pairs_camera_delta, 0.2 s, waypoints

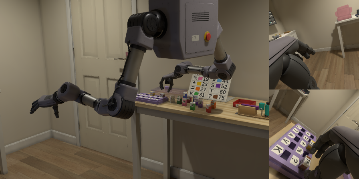R 212 -3 2167, -16 91 38, -77 -36 53, 36, tips 15 21 124, 23 73 125, 5 72 125, -11 41 60, -27 39 54. L -447 114 1594, -25 77 59, 94 33 -3, 96, tips 15 12 123, 26 -105 124, 5 -106 125, -16 -106 122, -40 -102 103. Base. Camera 572, -3 -97 -22

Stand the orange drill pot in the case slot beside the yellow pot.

R: position x=+29 y=+1 z=-23 rotation rx=+0.6 ry=+8.9 rz=+2.5 grip=-2 thumb thumb_x=+0 thumb_y=+1 thumb_z=+0 index index_x=+0 index_y=-1 index_z=+0 middle middle_x=+0 middle_y=-1 middle_z=+0 ring ring_x=+0 ring_y=+0 ring_z=+6 little little_x=+0 little_y=-2 little_z=+6 | L: position x=+0 y=+0 z=+0 rotation rx=+0.0 ry=-0.1 rz=+0.0 | base forward=+0 left=+0 turn_left=+0.0
